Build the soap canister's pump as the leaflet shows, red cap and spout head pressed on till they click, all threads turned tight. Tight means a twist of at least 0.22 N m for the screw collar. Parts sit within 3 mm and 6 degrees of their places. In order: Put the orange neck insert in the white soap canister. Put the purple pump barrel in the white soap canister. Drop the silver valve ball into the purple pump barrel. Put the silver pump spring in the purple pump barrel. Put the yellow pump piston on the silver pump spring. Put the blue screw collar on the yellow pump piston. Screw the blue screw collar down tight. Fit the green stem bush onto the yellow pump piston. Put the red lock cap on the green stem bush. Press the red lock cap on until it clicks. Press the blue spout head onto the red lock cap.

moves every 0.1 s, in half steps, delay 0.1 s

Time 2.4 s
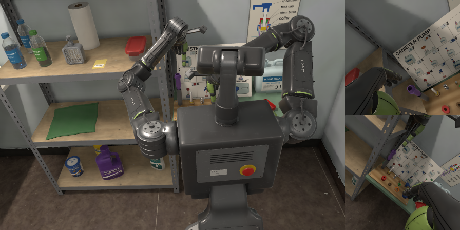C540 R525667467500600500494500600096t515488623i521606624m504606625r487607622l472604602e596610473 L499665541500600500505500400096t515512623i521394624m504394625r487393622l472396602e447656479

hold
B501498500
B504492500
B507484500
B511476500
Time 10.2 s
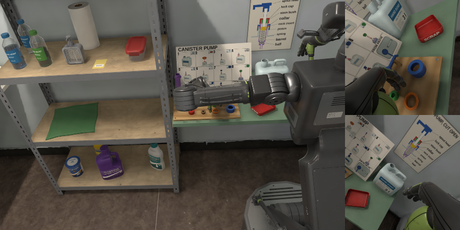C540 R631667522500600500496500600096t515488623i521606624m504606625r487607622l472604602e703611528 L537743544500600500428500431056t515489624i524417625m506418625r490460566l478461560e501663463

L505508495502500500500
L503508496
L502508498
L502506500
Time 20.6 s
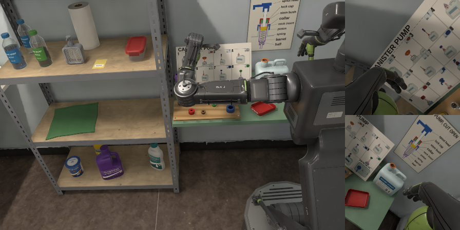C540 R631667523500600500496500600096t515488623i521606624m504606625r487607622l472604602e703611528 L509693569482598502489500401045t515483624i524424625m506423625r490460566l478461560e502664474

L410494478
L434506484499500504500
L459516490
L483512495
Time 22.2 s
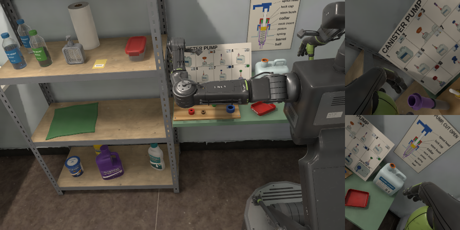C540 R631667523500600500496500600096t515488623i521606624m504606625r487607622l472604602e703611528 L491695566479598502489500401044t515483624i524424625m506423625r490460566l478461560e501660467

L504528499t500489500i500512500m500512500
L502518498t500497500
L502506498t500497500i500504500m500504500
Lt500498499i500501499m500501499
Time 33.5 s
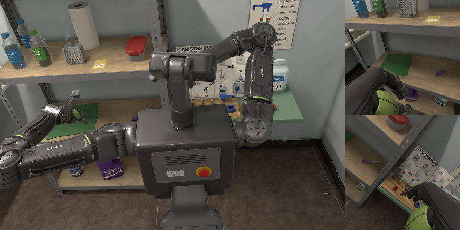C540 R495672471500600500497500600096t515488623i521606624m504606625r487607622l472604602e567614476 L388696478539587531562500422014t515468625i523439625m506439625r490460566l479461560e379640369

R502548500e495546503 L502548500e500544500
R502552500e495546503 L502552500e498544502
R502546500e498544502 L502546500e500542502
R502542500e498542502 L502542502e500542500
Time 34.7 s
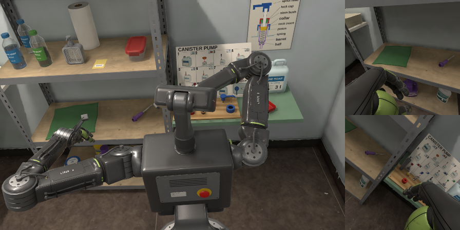C540 R495700470500600500497500600096t515488623i521606624m504606625r487607622l472604602e567642477 L388725478539587531562500422014t515468625i523439625m506439625r490460566l479461560e378667369

R502540502e498540500 L502538502e500542500
R502540500e498540500 L504540501e500540500
R502538500e500540500 L502538500e500540500
R502540500e498540500 L502538500e500540500
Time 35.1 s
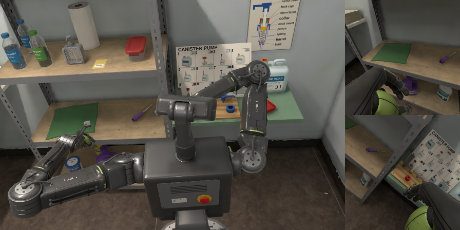C540 R495709470500600500497500600096t515488623i521606624m504606625r487607622l472604602e567651477 L389734478539587531562500422014t515468625i523439625m506439625r490460566l479461560e378676369

R502542502e498542500 L502540502e500542500
R502544502e498544500 L502544502e500544502
R502544502e500544500 L502544502e500544500
R502542502e500544500 L502542502e500544500
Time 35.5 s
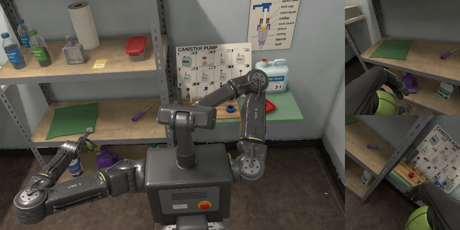C540 R495719471500600500497500600096t515488623i521606624m504606625r487607622l472604602e567660477 L388743478539587531562500422014t515468625i523439625m506439625r490460566l479461560e378685369

R504542503e500544500 L502540500e500544500
R502540500e498542500 L502540500e500544500
R502542500e498542500 L502540502e500544500
R502538502e498542500 L502538502e500544500
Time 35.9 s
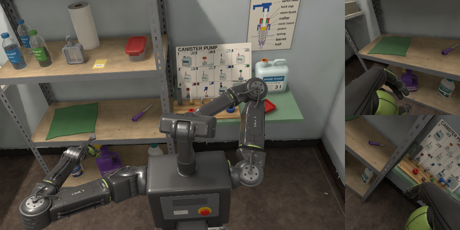C540 R495728470500600500497500600096t515488623i521606624m504606625r487607622l472604602e567670476 L389752478539587531562500422014t515468625i523439625m506439625r490460566l479461560e378695369

R502532502e500538498 L502530502e502540498
R502522502e501528496 L502522500e502530498
R502512502e500516498 L502512500e500518498
R502504502
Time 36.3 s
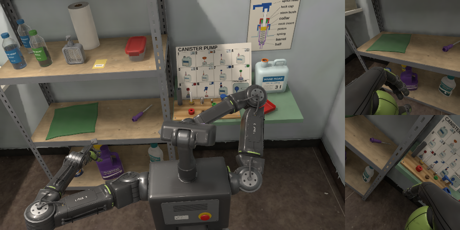C540 R495734470500600500496500600096t515488623i521606624m504606625r487607622l472604602e567678476 L389759478539587531562500422014t515468625i523439625m506439625r490460566l479461560e379703369

hold
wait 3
Lt500502500i500496501m500501499
L500500502t500513502i500484503m499510491
Lt500528502i497472502m499518473
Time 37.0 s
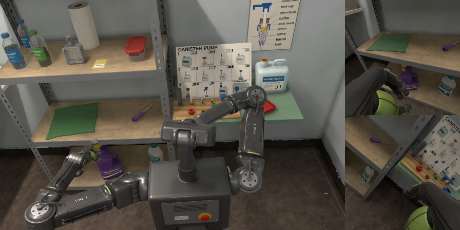C540 R495734471500600500497500600096t515488623i521606624m504606625r487607622l472604602e567678476 L389759478539587531562500422015t515468625i523438626m506439625r490460566l479461560e379704369

Lt500535499i495464498m499518461
Lt501528498i494474497m501506462
Lt500519496i494484496m501499477
Lt500510498i496493498m501498490
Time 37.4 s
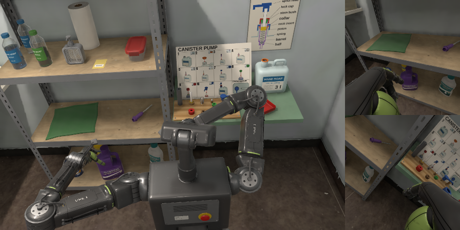C540 R495734471500600500497500600096t515488623i521606624m504606625r487607622l472604602e567678476 L388759478539587531562500422057t515502625i519401626m505459585r490460566l479461560e379704369

Lm500500497
hold
Lt500496501i500502501m500500499
L506502523500498498500t500484501i500512501
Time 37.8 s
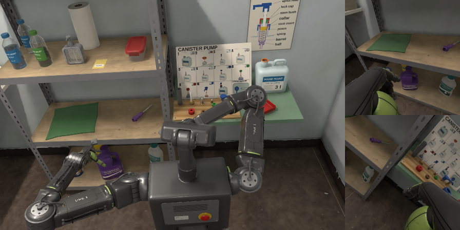C540 R495734471500600500497500600096t515488623i521606624m504606625r487607622l472604602e567678476 L388759478539587531562500422070t515512623i515396624m506457575r490460566l479461560e379704369

L512506552502496498500
L518510582505494497500t500488500i500513500
L521512598505492495500t500489500i500511500
L522512607505492493500t500493500i500513500
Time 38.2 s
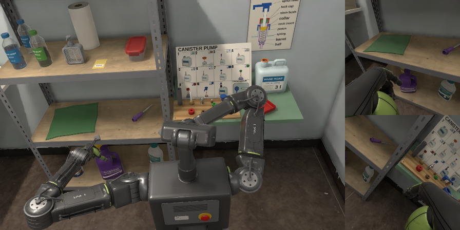C540 R495734471500600500497500600096t515488623i521606624m504606625r487607622l472604602e567678476 L390760488540585533564500423048t515496624i515409625m506456574r490460566l479461560e372708379

L524512609507490493500t500493500i500505500
L524514609509488493500t500496500i500505500
L524516609509488493500t500497500i500503500
L524516609507488493500t500497500
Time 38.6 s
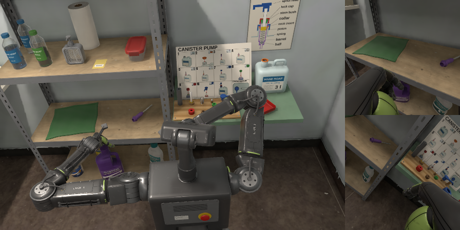C540 R495734471500600500497500600096t515488623i521606624m504606625r487607622l472604602e567678476 L395763511542581540569500428035t515488624i515419625m506456574r490460566l479461560e365720402

L526516607509488493500t500499500i500503500
L526516607509488493500i500501500
L524518607509488493500t500497500i500504500e525546597
L524518607509488493500t500499500i500499500e534538596
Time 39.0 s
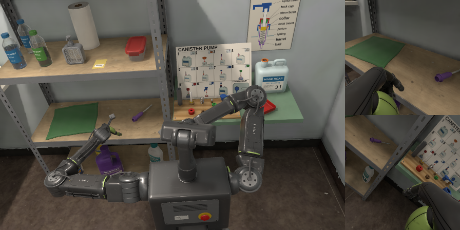C540 R495734471500600500497500600096t515488623i521606624m504606625r487607622l472604602e567678476 L400767535543576548575499434031t515485624i515423625m506456574r490460566l479461560e366732426

L526518605509488495500i500499500
L526522603509488495500
L526524603511488496500
L527528597509490495500
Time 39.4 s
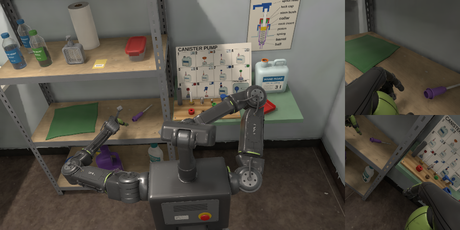C540 R495734471500600500497500600096t515488623i521606624m504606625r487607622l472604602e567678476 L406772558542571556580499440030t515484624i515423625m506456574r490460566l479461560e375741446

L527528589509492495500
L523526570507494497500e554518557
L519524547504494499500
L512512526
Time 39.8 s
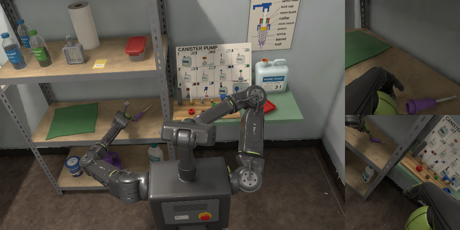C540 R495734471500600500497500600096t515488623i521606624m504606625r487607622l472604602e567678476 L412778578542567562583499445030t515484624i515422625m506456574r490460566l479461560e388747461

L505504509
hold
hold
hold
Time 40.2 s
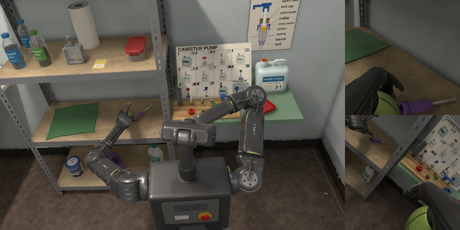C540 R495734471500600500497500600096t515488623i521606624m504606625r487607622l472604602e567678476 L413780581541566563584499446030t515484624i515422625m506456574r490460566l479461560e391748464

hold
hold
L498496500
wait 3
L504512501
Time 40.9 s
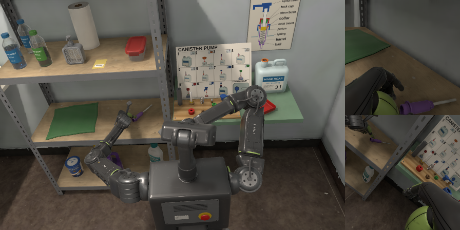C540 R495734471500600500497500600096t515488623i521606624m504606625r487607622l472604602e567678476 L413780581541566563584499446030t515484624i515422625m506456574r490460566l479461560e391748464

L508526503502500500500
L509534505
L507532505
L504526501
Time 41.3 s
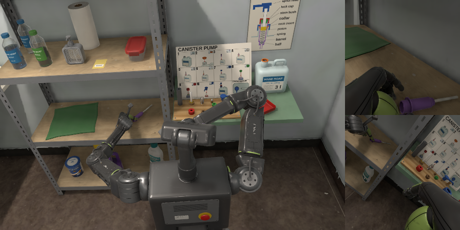C540 R495734471500600500497500600096t515488623i521606624m504606625r487607622l472604602e567678476 L414785582541565564584500446030t515484624i515422625m506456574r490460566l479461560e393751465

L502516498
L502504500
L502500498500502502500
hold
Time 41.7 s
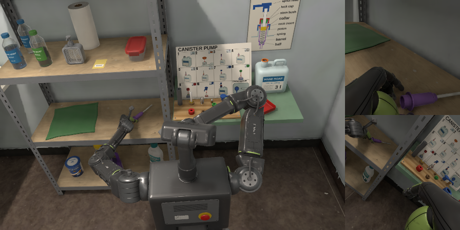C540 R495734471500600500497500600096t515488623i521606624m504606625r487607622l472604602e567678476 L414790583541565564584500446030t515484624i515422625m506456574r490460566l479461560e395753465

hold
Lt500494500i500506500
L502496500t500488500i500512500
Lt500488500i500512500
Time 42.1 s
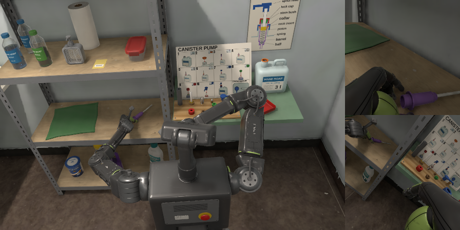C540 R495734471500600500497500600096t515488623i521606624m504606625r487607622l472604602e567678476 L414790582541566563584500446026t515482625i515425625m506456574r490460566l479461560e394753465

Lt500489500i500512500
Lt500496500i500506500
Lt500500499i500502499
Lt501493498i501507498m500500499r500500499l500500499
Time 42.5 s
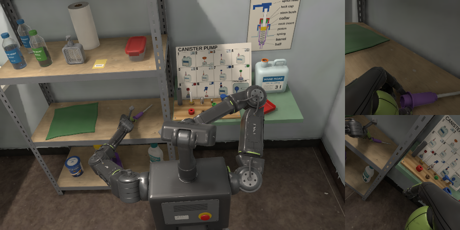C540 R495734471500600500497500600096t515488623i521606624m504606625r487607622l472604602e567678476 L414790583541566563584500446012t515473625i515435626m506456574r490460566l479461560e395753465

Lt501486496i502513496m500500497r500500497l501500497
Lt502482495i503516495
Lm500500497r500500497
Lt502482495i503517495m500500497r500500497l501500497
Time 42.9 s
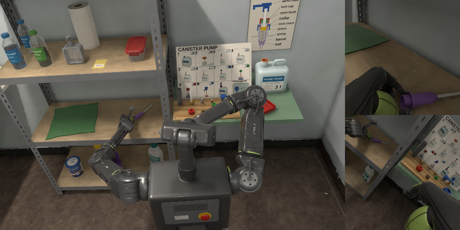C540 R495734471500600500497500600096t515488623i521606624m504606625r487607622l472604602e567678476 L414790583541566563584500446010t515472624i516437625m506456572r490460563l479461557e395753465

Lm500500497
Lm500500497r500500497
Lm500500497r500499497l500500498
L500488498
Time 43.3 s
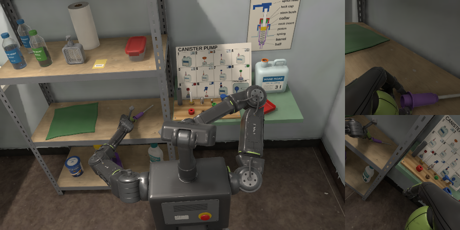C540 R495734471500600500497500600096t515488623i521606624m504606625r487607622l472604602e567678476 L414790583541566563584500446010t515472624i516437626m506456568r490460560l479461555e395753465

L500478498m500500497r500499497l500499498
L500464498500502502500
L501456496498504502500m500500497r500499498e488472502
L500448490495506503500t503482495m500499498l500499499
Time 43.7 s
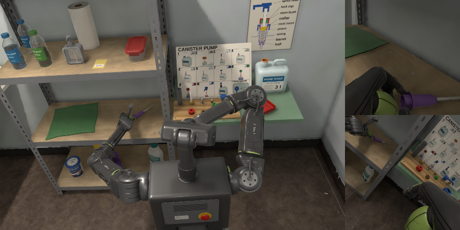C540 R495734471500600500497500600096t515488623i521606624m504606625r487607622l472604602e567678476 L414785582541566563583501445010t515472624i516437626m507456565r490459557l479460552e394751465

L499448484493508505500
L500468488m500499499r499499499
L501488496
hold
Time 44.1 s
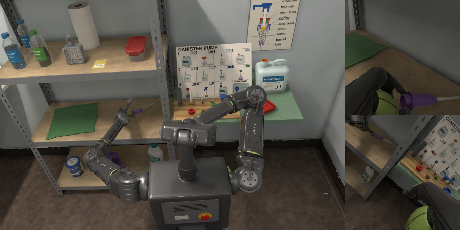C540 R495734471500600500497500600096t515488623i521606624m504606625r487607622l472604602e567678476 L414777580542569559581500442010t515471624i516437626m507455563r490458556l479459551e390745464

hold
L500472484
L497448467
L492436450498502502500
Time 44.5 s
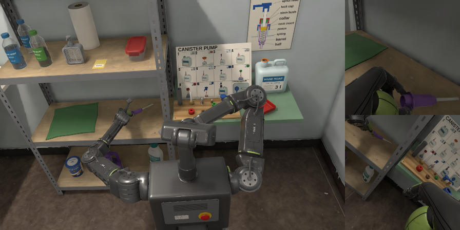C540 R495734471500600500497500600096t515488623i521606624m504606625r487607622l472604602e567678476 L414774578542569559581501442010t515471624i516437626m507455563r490458556l478459551e389745463

L487438437493506505500
L483442429491510509500e453460452
L481448424488514510500
L480454422484516512500
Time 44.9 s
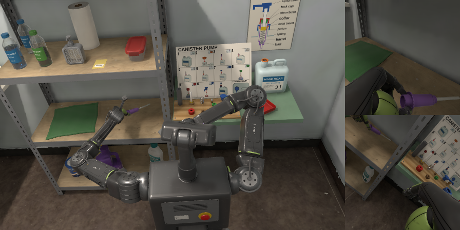C540 R495734471500600500497500600096t515488623i521606624m504606625r487607622l472604602e567678476 L410762564541574553578501438010t515471624i516437626m507455563r490458556l478459551e380738455

L476458419482518513500
L476462417484518514500
L476466417483518516500t504483495r500499500l500499499
L476468417483520518500
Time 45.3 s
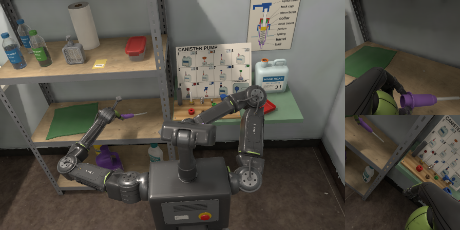C540 R495734471500600500497500600096t515488623i521606624m504606625r487607622l472604602e567678476 L405754547539583540570501429010t515471624i516437626m507455563r490458556l478459551e372732443

L475470415483520518500
L475472415483520518500
L475476415483520520500
L475478415485520520500
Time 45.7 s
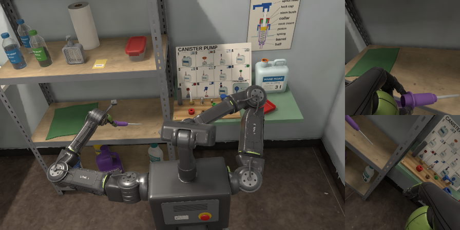C540 R495734471500600500497500600096t515488623i521606624m504606625r487607622l472604602e567678476 L399748528532592524559501419011t517472624i516437626m507455563r490457556l478458551e367727431

L475480415485520520500
L475482413486520522500
L475484413486520522500
L475486413489518521500
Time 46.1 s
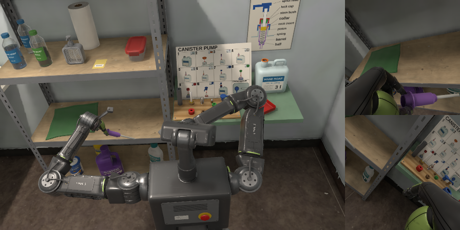C540 R495734471500600500497500600096t515488623i521606624m504606625r487607622l472604602e567678476 L393745509519598511547501412011t517472624i516437626m507455563r490457556l478458551e365724418

L475486415489518521500
L475488413489518521500e502494423
L475490413491516519500e508498420
L476492417493514517500
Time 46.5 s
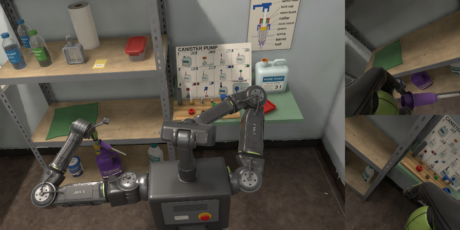C540 R495734471500600500497500600096t515488623i521606624m504606625r487607622l472604602e567678476 L387742489505600502535501406011t517472624i516437626m507455563r490457556l478458551e365721402

L479494424494512515500
L483494439494510511500
L488496458497508508500
L495498479
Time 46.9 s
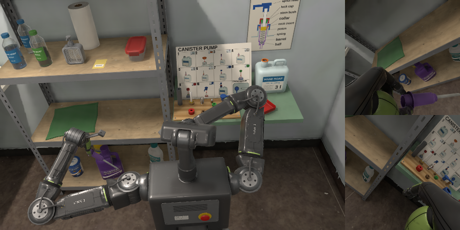C540 R495734470500600500497500600096t515488623i521606624m504606625r487607622l472604602e567678476 L382741474494600499527500404011t517472624i516437626m507455563r490457556l478458551e368721385

hold
L502498502498500500500t501483495i502517494
L502498502
hold
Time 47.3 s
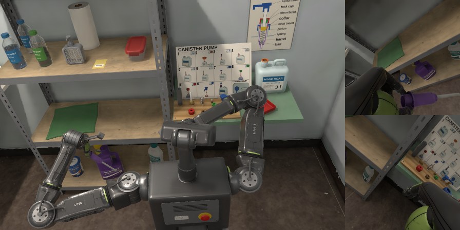C540 R495734471500600500497500600096t515488623i521606624m504606625r487607622l472604602e567678476 L381741472494600498525500403011t517472624i516437626m507455563r490457556l478458551e369721382

R502494500 L502494502
R502486500e498486500 L502486502e500490500
R502478502e498476502 L502476502e500478498
R502470502e498468502 L502468500e500468498
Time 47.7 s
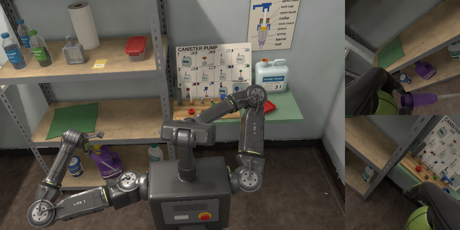C540 R495732470500600500497500600096t515488623i521606624m504606625r487607622l472604602e567677476 L381739472494600498526500403011t516472624i516437626m507455563r490457556l478458551e369720382

R502462502e498462500 L502460500e500462498
R502452502e498456498 L502452502e500458502
R502446500e500454498 L502446502e499458506
R502450500e500456498 L502448502e500458502
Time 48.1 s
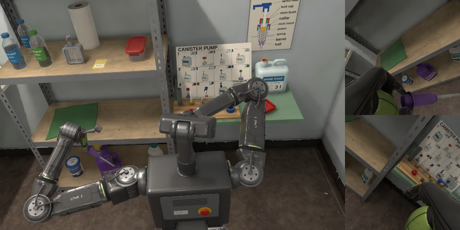C540 R495723471500600500497500600096t515488623i521606624m504606625r487607622l472604602e567669476 L381730472494600498526500403011t516472624i516437626m507455563r490457556l478458551e369712383

R502456502e498458500 L502454500e500460500
R502460502e498458502 L502458500e500460498
R502458502e498458502 L502458502e500456498
R502458500e498458500 L502456502e500456498
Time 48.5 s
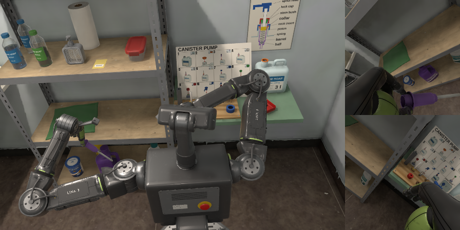C540 R495713471500600500497500600096t515488623i521606624m504606625r487607622l472604602e567660476 L381720472494600498526500403011t516472624i516437626m507455563r490457556l478458551e369704383

R502460500e498458500 L502458500e500460498
R502458500e498458500 L502458500e500460498
R502458502e498458502 L502458502e500458498
R502458502e498458502 L502456502e500458498
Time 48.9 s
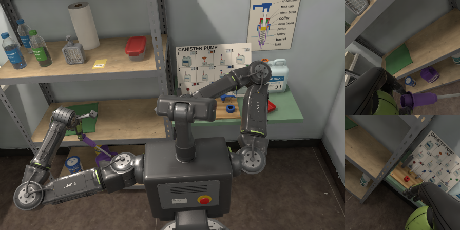C540 R495704471500600500497500600096t515488623i521606624m504606625r487607622l472604602e567651476 L381711472494600498526500403011t516472624i516437626m507455563r490457556l478458551e369694383

R502456500e498456500 L502454500e500458500
R502458500e498456500 L502456500e500458498
R502458500e498458500 L502456502e500458498
R502460500e498460500 L502458502e500458498
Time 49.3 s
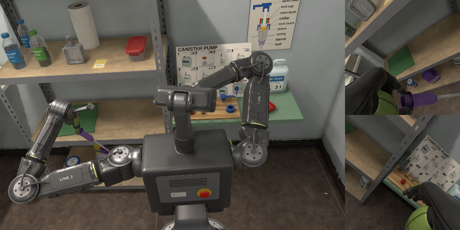C540 R495695471500600500497500600096t515488623i521606624m504606625r487607622l472604602e567641476 L381702472494600498526500403011t516472624i516437626m507455563r490457556l478458551e369685383

R502460502e498462502 L502462500e500462498
R502460502e498460502 L502460500e500462498
R502458500e498458500 L502458500e500458498
R502458500e498458500 L502456500e500458498
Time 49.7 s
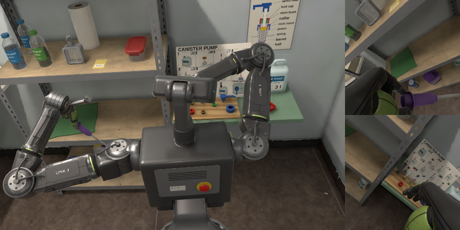C540 R495686471500600500497500600096t515488623i521606624m504606625r487607622l472604602e567633476 L381694472494600498526500403011t516472624i516437626m507455563r490457556l478458551e369676383

R502458500e498458500 L502456500e500460500
R502458500e498458500 L502456500e500460500
R502460500e498460500 L502458502e500460498
R502462500e498462502 L502462500e500460498
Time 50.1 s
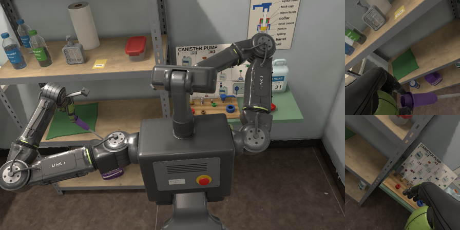C540 R495678471500600500497500600096t515488623i521606624m504606625r487607622l472604602e567624475 L381685472494600498526500403011t516472624i516437626m507455563r490457556l478458551e369668383

R504460501e498460502 L502460500e500460498
R504460501e498458502 L502460500e501458496
R502466502e495460503 L502464500e503456494
R502476500e495470503 L502474500e503466494
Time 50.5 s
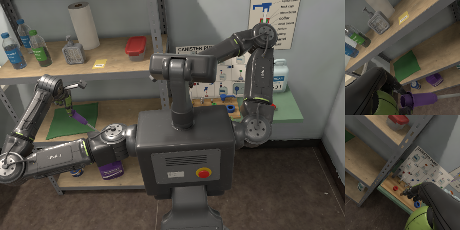C540 R496669471500600500497500600096t515488623i521606624m504606625r487607622l472604602e567615476 L381677472494600498526500403011t516472624i516437626m507455563r490457556l478458551e369659383

R502484500e496482501 L502484500e501482496
hold
hold
hold
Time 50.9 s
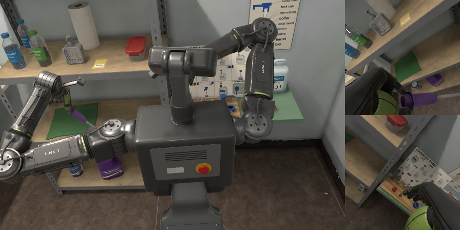C540 R495667471500600500497500600096t515488623i521606624m504606625r487607622l472604602e567611476 L381674472494600498526500403011t516472624i516437626m507455563r490457556l478458551e369654382

B500499500
B502494500
L504496501 B505486500
B508478501
